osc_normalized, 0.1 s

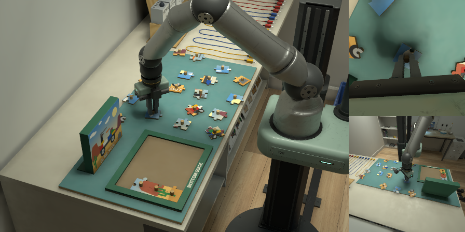R 38 -492 33, 0 0 -100, -72 69 0, 10. Camera 1342 67 1115, -74 -27 -62, -34 94 -1

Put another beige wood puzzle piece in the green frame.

[0.000, 0.000, 0.037, 0.000, 0.000, 0.000, 1.00]
